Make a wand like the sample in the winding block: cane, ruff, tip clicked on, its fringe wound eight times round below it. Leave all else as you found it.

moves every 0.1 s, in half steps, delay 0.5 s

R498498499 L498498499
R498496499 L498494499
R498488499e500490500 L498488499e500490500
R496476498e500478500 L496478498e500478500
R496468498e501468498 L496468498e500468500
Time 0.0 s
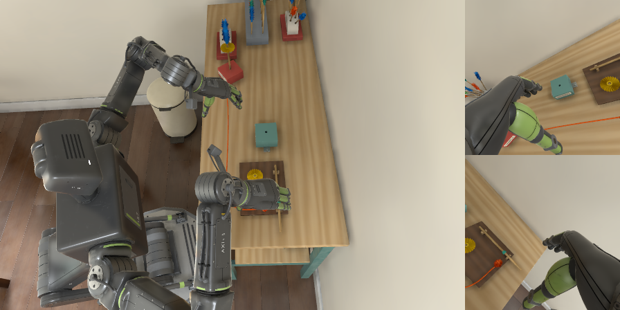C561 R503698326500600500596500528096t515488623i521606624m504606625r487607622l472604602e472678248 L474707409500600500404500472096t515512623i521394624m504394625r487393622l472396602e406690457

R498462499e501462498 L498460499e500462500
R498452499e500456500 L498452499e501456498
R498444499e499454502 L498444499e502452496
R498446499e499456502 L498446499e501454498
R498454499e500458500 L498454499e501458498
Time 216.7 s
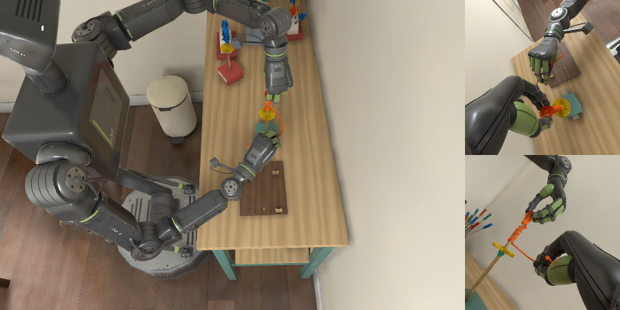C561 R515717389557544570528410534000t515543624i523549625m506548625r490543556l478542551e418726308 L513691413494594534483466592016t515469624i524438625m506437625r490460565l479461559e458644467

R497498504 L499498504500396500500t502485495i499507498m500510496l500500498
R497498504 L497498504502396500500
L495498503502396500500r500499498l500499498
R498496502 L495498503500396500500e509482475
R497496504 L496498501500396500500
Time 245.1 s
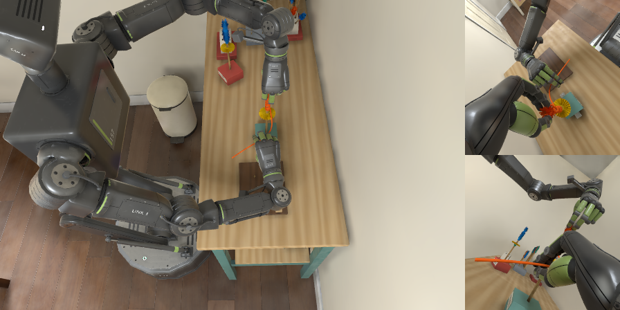C561 R502729394482544588491410543000t515539624i524550626m506551625r490540566l479539559e450706319 L512690413502594534506466594013t515468624i524440625m506438625r490457556l478458551e459645465

Rl500501498
Rr500501498
hold
hold
R501492496500510500500
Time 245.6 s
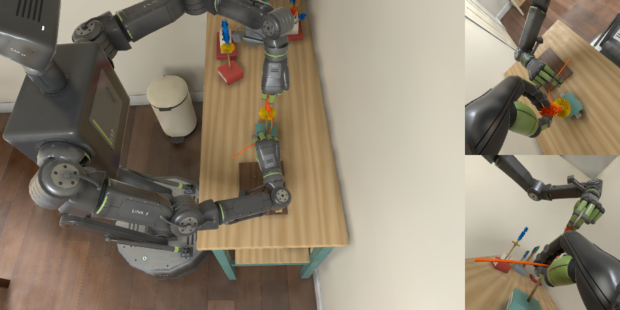C561 R502729394482544588491410543000t515541624i524550625m506550625r490540564l479539557e450706319 L512690413502594534506466594013t515468624i524440625m506438625r490457556l478458551e459645465

R503488495500524500500r499500499
R504484489500536500500
R509478486500546498500
R513476486500554498500i500495499m500497499
R515474487502558500500t501509497i499492498m499495498 L498500502500498500500
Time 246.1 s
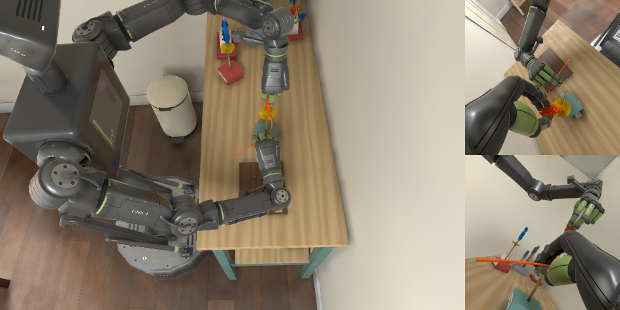C561 R502729394483544588492410543000t515541624i523550625m506550625r491541561l479540555e450706319 L512690413502594534506466594013t515468624i524440625m506438625r490457556l478458551e459645465

R517474489502558500500t502515494i497489496m499492496r500501499l500501499e431534480 L498500502500488500500
R518474491500556498500t502516493m499492496r500501498l500501498e443526490 L500500502502472500500
R518476493500550498500r500501497 L502500500502442500500
R518478493500542498500l500501498 L504500501502412500500e486482520
R515484495500526500500r500501498l500501498 L504500503502398500500
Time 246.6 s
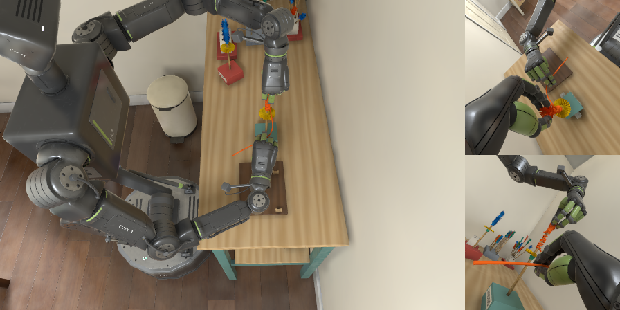C561 R507724391520544587510410543000t515541624i524550625m506550625r490541561l479540555e433719307 L512690413502594534506466594013t515468624i524440625m506438625r490457556l478458551e459645466

R511488496r500501498 L501500504502394500500
R507492497 L502500502502396500500e487476512
L501500504502396500500
L499500504502396500500
R498498502 L497500504502396500500
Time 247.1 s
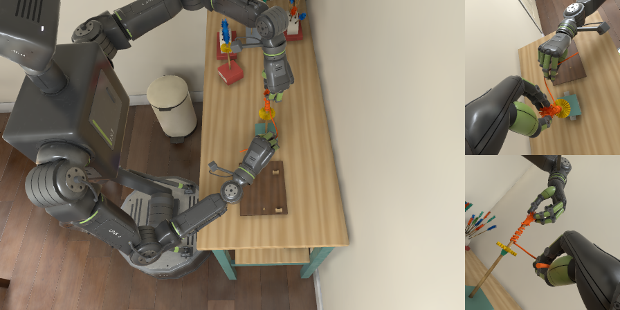C561 R513718388556544570527410534000t515542623i523548625m506548625r490542558l478541552e419726304 L512690413485594531459466584013t515468624i524440625m506438625r490457556l478458551e457643468

L497500504502396500500e504476482
L495500503500396500500
R498498500 L495500503500396500500
L493500503502398502500e512488470
R498498502 L493500503502396502500
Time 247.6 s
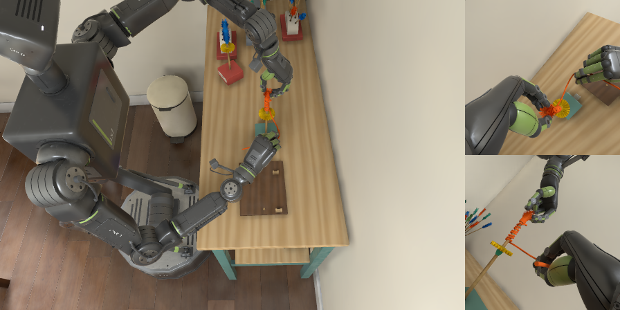C561 R515717388557544569528410534000t515542623i523548625m506548625r490543556l478542551e419725304 L513690413466594504407466512013t515468624i524440625m506438625r490457556l478458551e454637471

L494500501500396500500t501484495i499504499
L492500498500396502500e513496466
L490500498500396502500e514496464
L491500496500396500500e512502470
R498498502 L493500496500404500500e513510474
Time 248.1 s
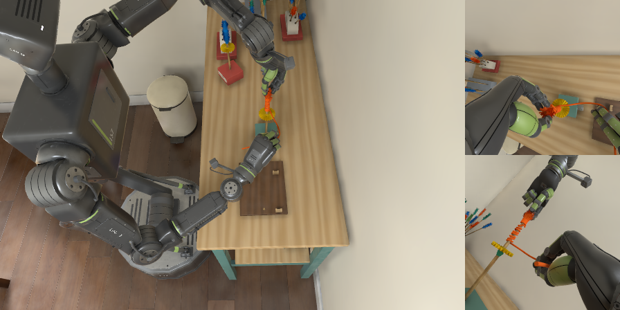C561 R515717388557544569528410534000t515542623i523548625m506548625r490543556l478542551e419725304 L512690414476594476432466435014t515468624i524441625m506438625r490457556l478458551e456631466

L495500497500440502500e508506483
hold
hold
L498500498498500500500
hold
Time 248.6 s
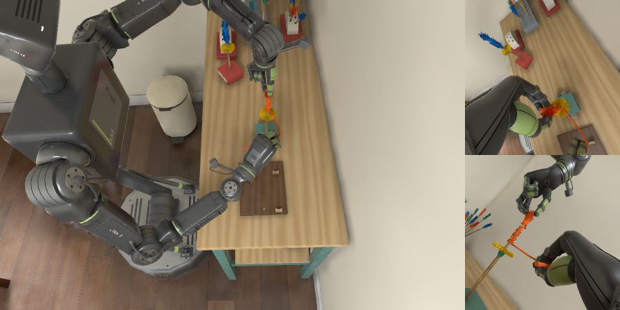C561 R514717388557544569528410534000t515542623i523548625m506548625r490543556l478542551e419725304 L512690413507594467517466407014t515468624i524441625m506438625r490457556l478458551e459630458

L499500496
R503498496 L502500492
R505498495 L506500489
R503496495 L506500489
R501498494 L506500489t501488496i499503499m500506498
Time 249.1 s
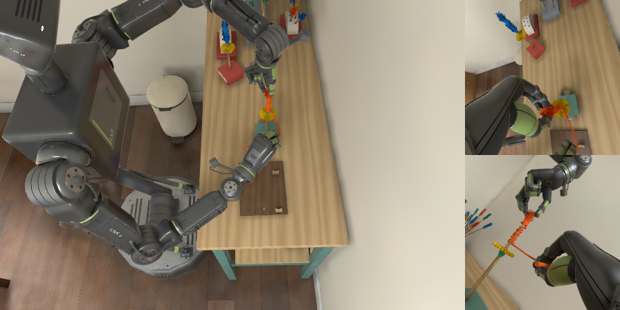C561 R514717389557544569528410534000t515542623i523548625m506548625r490543556l478542551e419725305 L512690414515594470541467415014t515468624i524441625m506438625r490457556l478458551e460631456

R501498496 Lt500496499i500501499m500502499
Lt500502500i500499500m500499500
L503498495t500504500i500497500m500497500
L501494494498510498500t500506500i500495500m500496500
L501488494496546499500t500508500i500490500m500492500r500502504l500502504
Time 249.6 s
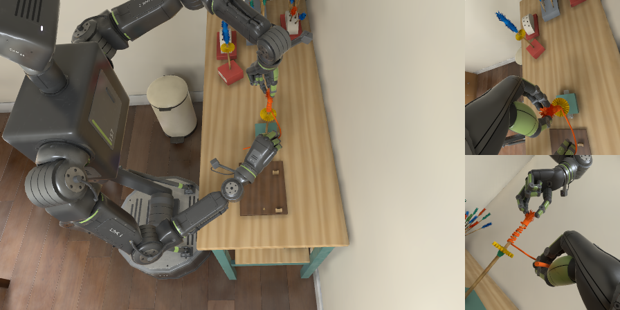C561 R515717388557544569528410534000t515542623i523548625m506548625r490543556l478542551e420725305 L513690413514594470541467415014t515468624i524440625m506438625r490457556l478458551e460631454

L500482498496586499500l500501503
R496498499 L502486500498604500500m500497500r500502507l501502506e488492526
L502494500500606500500l500500503e488494526
L502498498500606500500m500501500r500500502l500500503
L503498495498606500500r500500502l500500502
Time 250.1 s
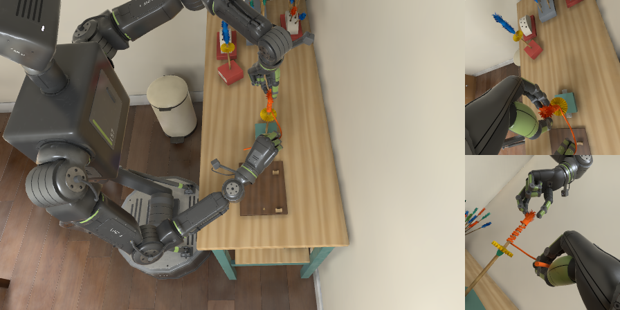C561 R516717388557544569528410534000t515542623i523548625m506548625r490543556l478542551e420725305 L514690412512594469535466412023t515473624i524436625m506433625r490457556l478458551e461631453

L503498495498606500500r500500502e490510529
L501498496500606500500r500501503
R498498500 L497498493500606500500r500500502l500501501
L497498493498606500500e494520521
L497498495498606500500r500500501
